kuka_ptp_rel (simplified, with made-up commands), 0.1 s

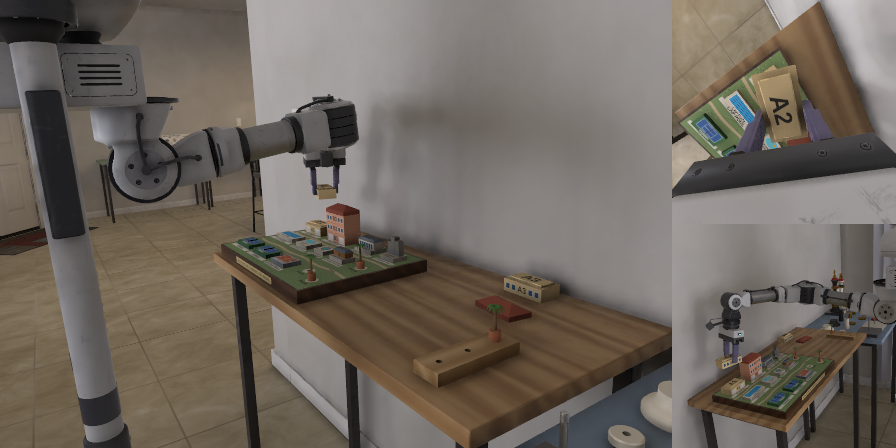R joints 6 97 -87 75 96 -85 -1, 773 352 975, 6 16 -99, 94 -34 0, 49. Torso joints 631. Base. Camera 97 -851 1178, 49 84 -21, 86 -51 -5

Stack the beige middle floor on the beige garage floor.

PTP_REL {A1 -0.45, A2 -1.66, A3 -0.22, A4 -0.12, A5 -0.61, A6 0.37, A7 -5.39}
GRIP(40.5)
